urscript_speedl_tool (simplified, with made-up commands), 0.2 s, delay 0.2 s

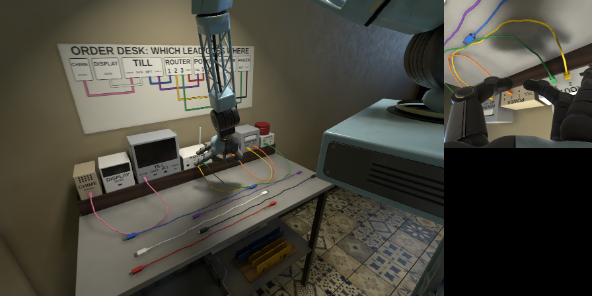R 4 431 834, -1 88 48, -100 -5 8, 19, tips 0 -22 158, 30 125 157, 0 20 160, -30 125 157. Base. Camera 1366, -1 40 92, 100 2 0

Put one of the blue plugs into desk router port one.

speedl(in_tool([-0.004, -0.072, 0.003, 0.29, -0.04, 0.60]), a=5)
rq_move(224)
set_thumb([0.000, 0.000, 0.000])
set_index([0.000, 0.000, 0.000])
set_middle([0.000, 0.000, 0.000])
set_ring([0.000, 0.000, 0.000])
set_base([0.000, 0.000, 0.00])
